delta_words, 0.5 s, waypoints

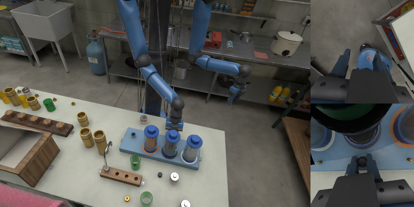R 148 865 582, -3 94 -35, -99 0 10, 23. L 551 775 827, 4 100 -8, -85 0 -53, 56. Base. Camera 925, 4 70 71, 100 -6 0

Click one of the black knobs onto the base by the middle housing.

R down 16 away 1 close 23 L right 0 B500500500
